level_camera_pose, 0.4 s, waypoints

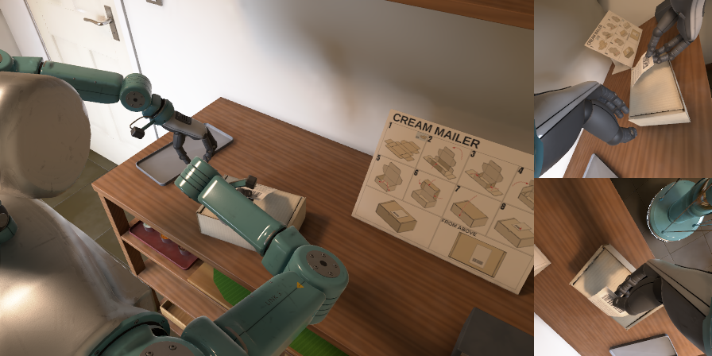R -67 685 682, 39 38 84, -13 93 -35, 0, tips 16 39 124, 22 51 125, 4 51 125. L -200 668 808, 1 100 0, -99 1 -12, 30, tips 15 -24 124, 21 -69 125, 4 -70 125. Base. Camera 847, -2 68 74, 100 3 0
R483671421539538584487593465000t500500500i500500500m500500500 L450667452501600500401501488030t500500500i500500500m500500500 B500500500

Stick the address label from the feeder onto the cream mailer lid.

R483674420538538584489592463000t501508498i499495498m500497499
